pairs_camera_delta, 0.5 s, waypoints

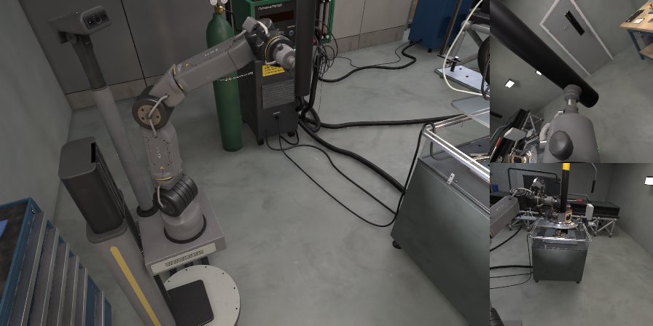R 111 -179 592, 34 58 -74, -78 62 13, 40. Camera 1015, -7 -77 -64

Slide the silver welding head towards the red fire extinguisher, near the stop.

position x=+21 y=+44 z=-54 rotation rx=+0.7 ry=+0.3 rz=+0.7
